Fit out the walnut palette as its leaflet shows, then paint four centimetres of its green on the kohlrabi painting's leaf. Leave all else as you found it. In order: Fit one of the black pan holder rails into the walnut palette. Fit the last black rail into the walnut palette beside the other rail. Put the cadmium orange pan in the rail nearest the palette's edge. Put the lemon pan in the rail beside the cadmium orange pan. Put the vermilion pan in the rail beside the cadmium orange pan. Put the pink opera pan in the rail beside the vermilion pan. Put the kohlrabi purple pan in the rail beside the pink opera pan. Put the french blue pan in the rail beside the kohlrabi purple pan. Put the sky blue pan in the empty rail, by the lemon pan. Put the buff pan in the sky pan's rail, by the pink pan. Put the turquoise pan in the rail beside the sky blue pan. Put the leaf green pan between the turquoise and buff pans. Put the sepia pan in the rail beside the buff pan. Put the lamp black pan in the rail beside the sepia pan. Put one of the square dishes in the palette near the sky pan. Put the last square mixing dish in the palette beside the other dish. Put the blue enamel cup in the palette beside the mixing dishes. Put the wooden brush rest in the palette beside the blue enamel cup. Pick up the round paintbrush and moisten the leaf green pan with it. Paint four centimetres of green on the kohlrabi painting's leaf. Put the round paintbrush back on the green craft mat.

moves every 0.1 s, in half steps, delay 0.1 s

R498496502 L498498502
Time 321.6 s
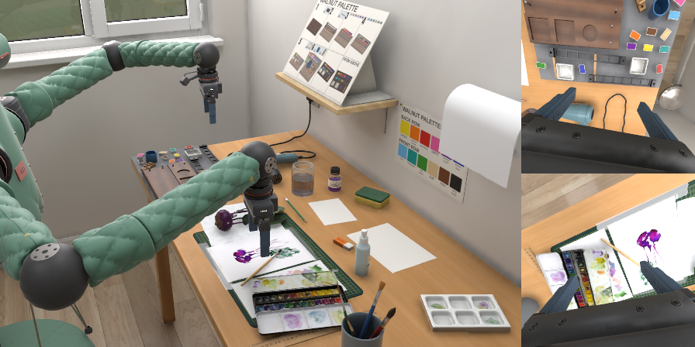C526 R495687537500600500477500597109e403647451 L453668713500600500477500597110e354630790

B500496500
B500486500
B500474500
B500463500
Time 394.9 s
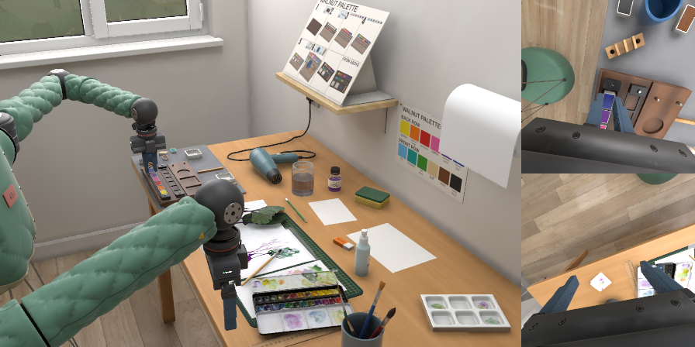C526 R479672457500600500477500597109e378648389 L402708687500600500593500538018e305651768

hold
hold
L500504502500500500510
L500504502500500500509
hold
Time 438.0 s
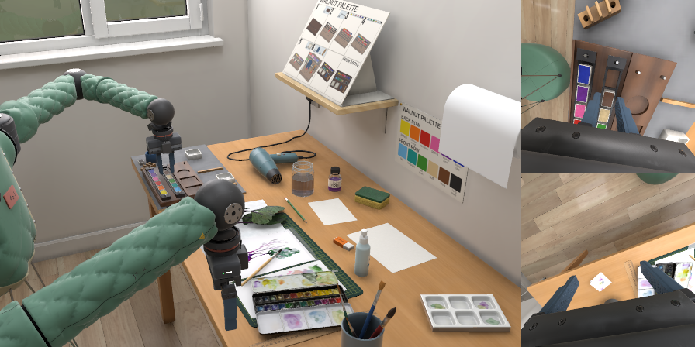C526 R479672457500600500477500597109e378648389 L416706683500600500594500535027e321650766

L483476520500536500500
L476488529500536500500
L471494534500536500500
L468498536500536500500
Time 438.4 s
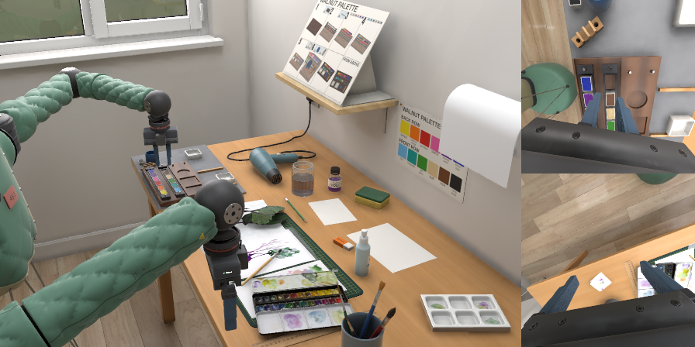C526 R479672457500600500477500597109e378648389 L413700687500600500600500510027e316650767

L468498536500536500500e455496504
L470498536500536500500
L470498536500536500500
L468500536500536500500
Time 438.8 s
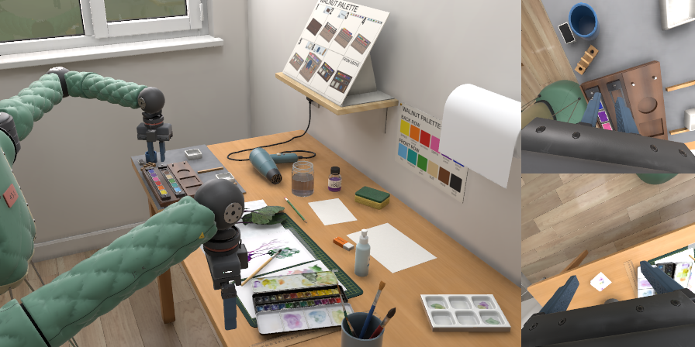C526 R479671457500600500477500597109e378648389 L407700694500600500598500482027e304649768

L468498536500536500500
L470498536500536500500
L470498536500536500500
L468498536500536500500
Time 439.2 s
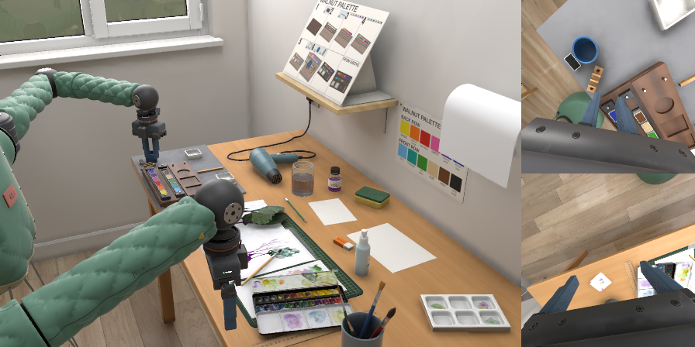C526 R479672457500600500477500597109e378648389 L400700702500600500590500456027e293650768

L468498536500536500500
L468498538500536500500
L468498536500536500500
L470498536500536500500
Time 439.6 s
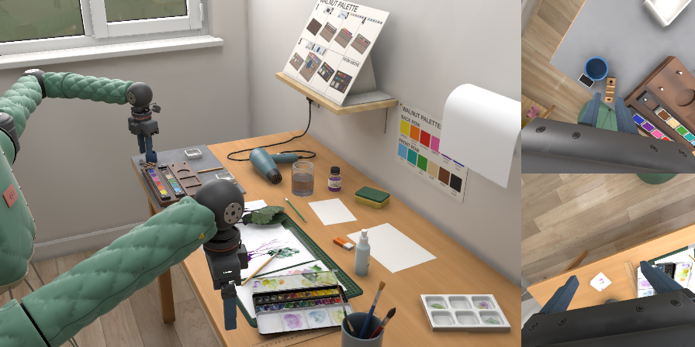C526 R479672457500600500477500597109e378648389 L394700710500600500574500433027e281651767

L473502532500536500500
L476506529500536500500
L481514521500532500500
L488526512500526500500
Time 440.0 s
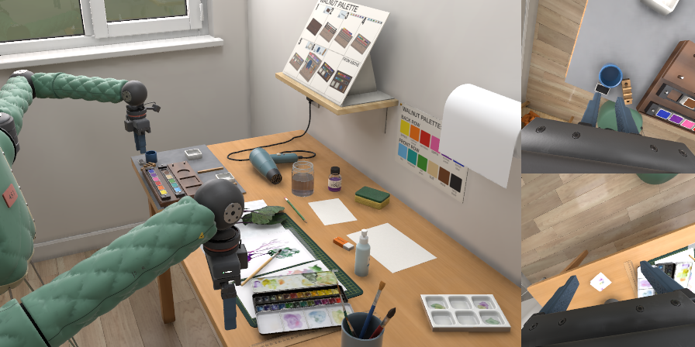C526 R479672457500600500477500597109e378648389 L388701717500600500552500415027e271651765

L495526505502516500500
L498516502502506500500
L498508500
hold
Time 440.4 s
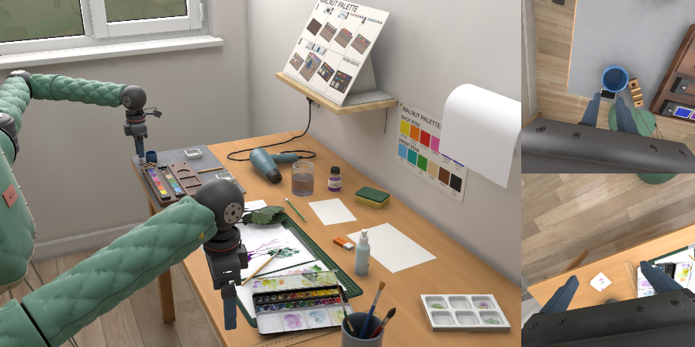C526 R479672457500600500477500597109e378648389 L387706719500600501540501409027e269651764

L498500500
hold
L498498500
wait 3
L498498500500500500511
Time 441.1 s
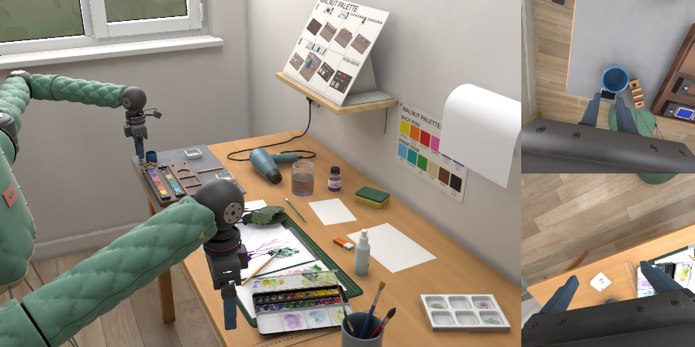C526 R479672457500600500477500597109e378648389 L387707719500600501541501409027e269651764

hold
hold
hold
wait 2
L498504500
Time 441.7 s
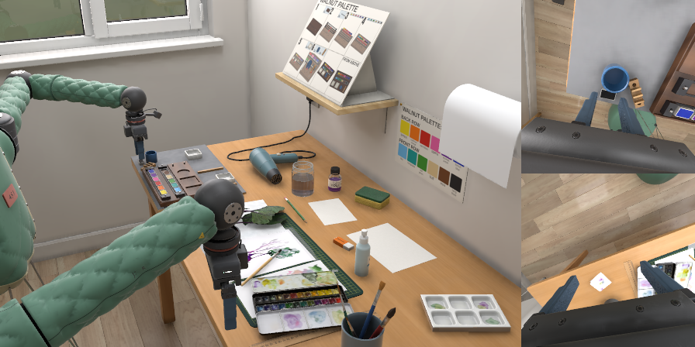C526 R479672457500600500477500597109e378648389 L387707719499600501541501409038e269651764

L498514500
L498520502
L500518502
L498514500
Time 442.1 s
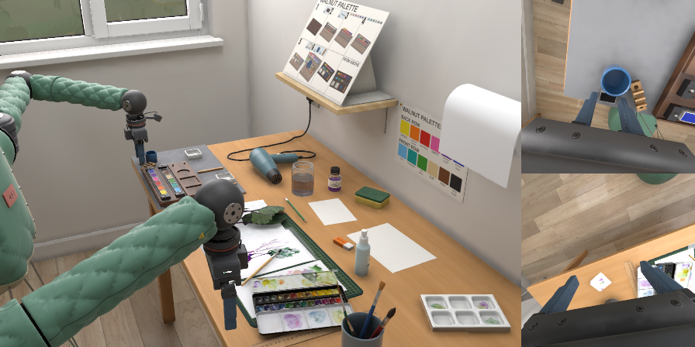C526 R479672457500600500477500597109e378648389 L387710719499600501541501409038e269651764

hold
L498498500498500498500
hold
L498498502500500500500
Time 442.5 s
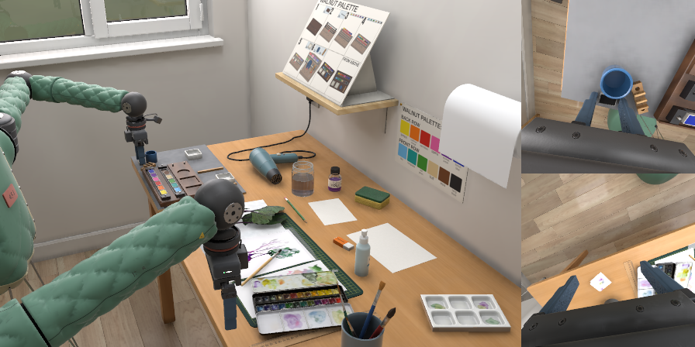C526 R479672457500600500477500597109e378648389 L387712719500600500541500409038e269651764

hold
L500498500500500500462
hold
L498498500
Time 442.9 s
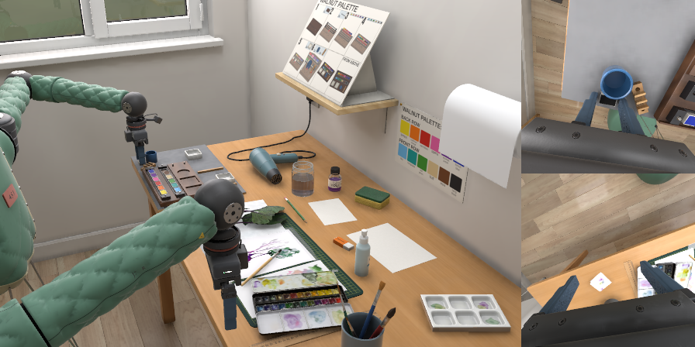C526 R479672457500600500477500597109e378648389 L387712719500600500541500409038e269651764

hold
L498494500
L498474500
L498452500
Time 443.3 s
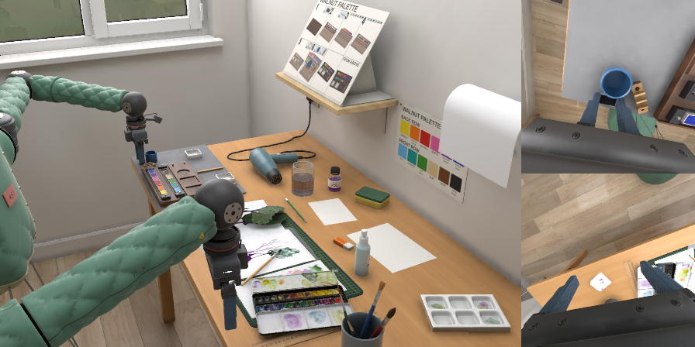C526 R479672457500600500477500597109e378648389 L387711719500600500541500409029e269651764

L503440496
L512438488
L536458463
L558484436500502500500
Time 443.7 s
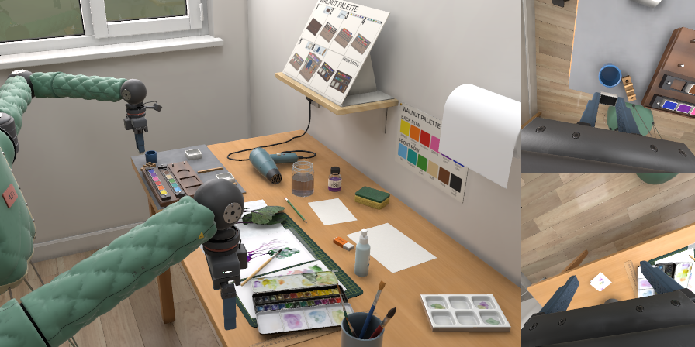C526 R479671457500600500477500597109e378648389 L389699717500600500541500409029e271651765

Re505500505 L570496423e623494514
L570498423500502500500e624490508
L568498425e625494502
L563504428500502500500e615496499
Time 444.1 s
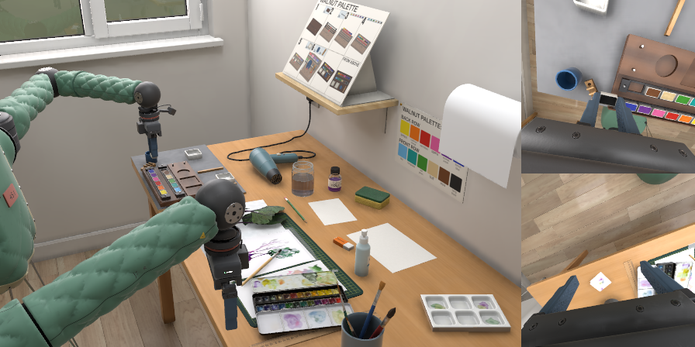C526 R479672457500600500477500597109e378648389 L404698700499600500539501408029e295650768

L543518452
L522532475
L505528493
L498514500
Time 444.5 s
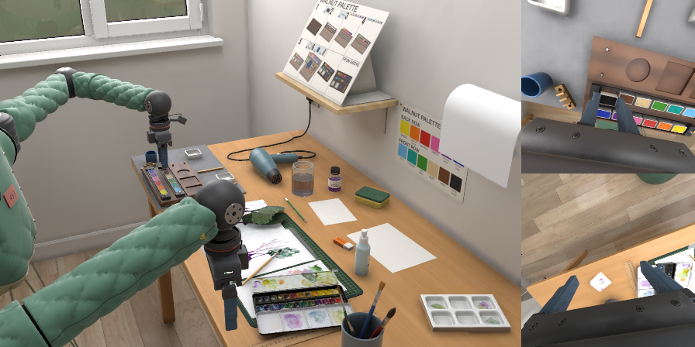C526 R479672457500600500477500597109e378648389 L413703691499600501539501408029e312650767

hold
L498502502
hold
hold
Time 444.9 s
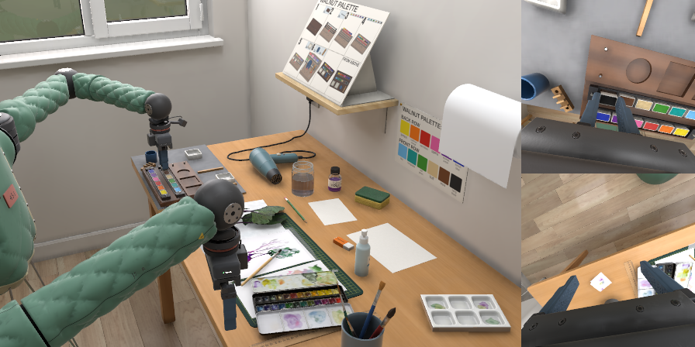C526 R479672457500600500477500597109e378648389 L413705691499600500539501408029e313650767

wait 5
L498498502
hold
hold
L498500500
L498504500
L500506500
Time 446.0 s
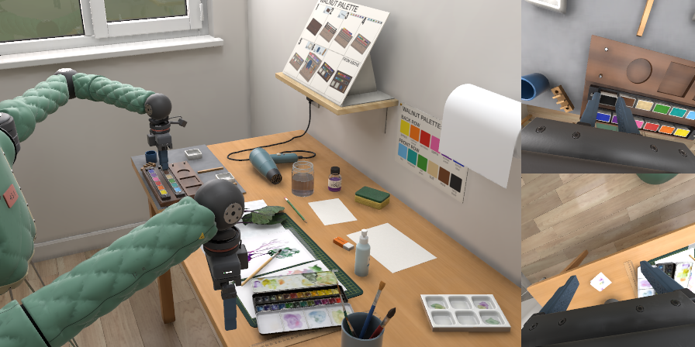C526 R479672457500600500477500597109e378648389 L413705691500600500539501408029e313650767

L500504500
L498504500
L498504500
hold
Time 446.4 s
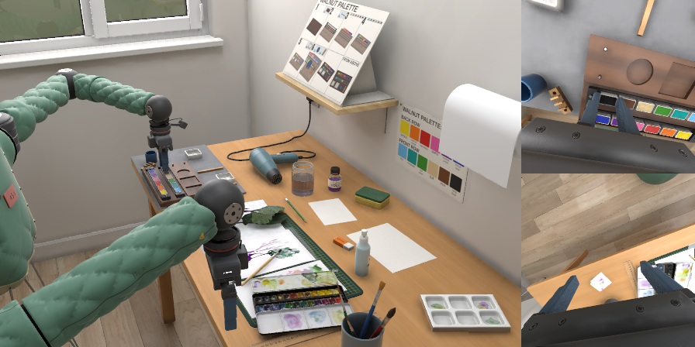C526 R479672457500600500477500597109e378648389 L413706691499600501539501408029e313651767

L498500502
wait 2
L498500500498500498510
L498500500498500498506
L498498500500500500500
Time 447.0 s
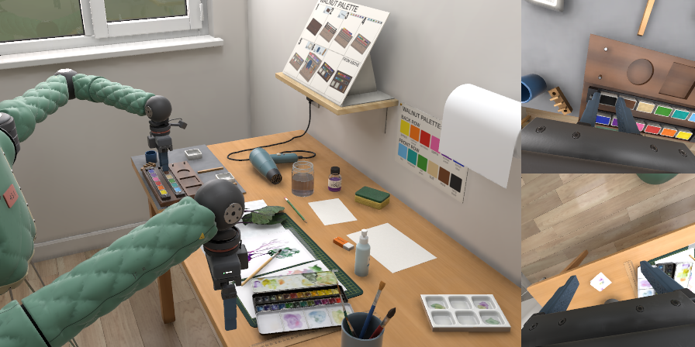C526 R479672457500600500477500597109e378648389 L413707691500600500539500408036e312651767

hold
L498496502
L500482502500494500500
L506468499500484500500
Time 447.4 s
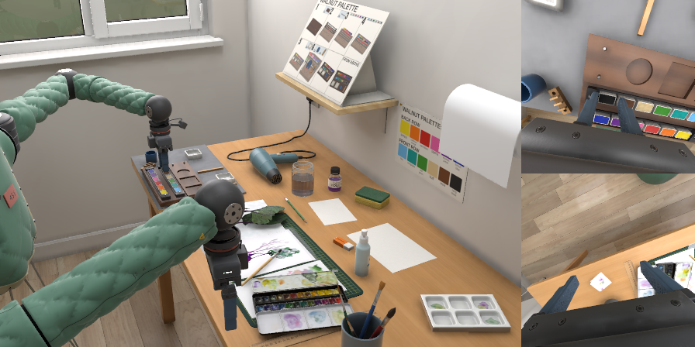C526 R479672457500600500477500597109e378648389 L413706691500600500539500408035e313651767

L519472497500476500500
L529482494500468500500
L538492491500466500500
L542498490500466500500
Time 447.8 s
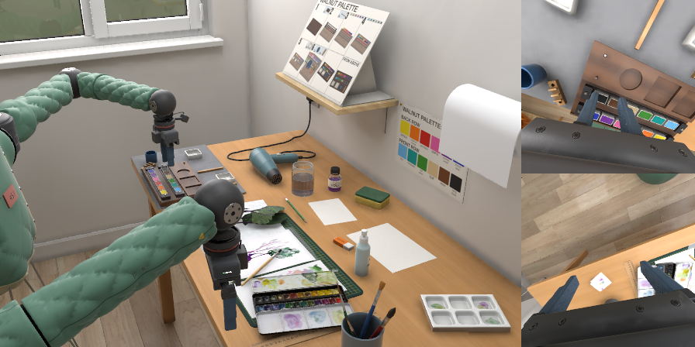C526 R479672457500600500477500597109e378648389 L418701690500600500557500418035e317650766

L546498491500464500500e556496490
L546498491500464498500e556494488
L544498490500466498500e550496489
L542498490498466500500
